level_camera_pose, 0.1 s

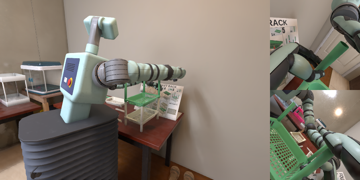R 171 212 1020, -45 88 14, -84 -47 27, 25, tips 47 87 62, 22 120 82, 4 129 86. L 201 244 1026, 12 33 -94, -97 -18 -19, 12, tips 13 -22 104, 20 -46 106, 6 -48 105. Base. Camera 1109, 0 24 97, 100 -2 0
R543553505455588514416453527025t500500500i500500500m500500500 L550561506512533406403482481012t500500500i500500500m500500500 B500500500

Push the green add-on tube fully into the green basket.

R543554505455588514416453526025t500499500m500501499 L550561506512533406403482481000t501485496i498509497m499505498
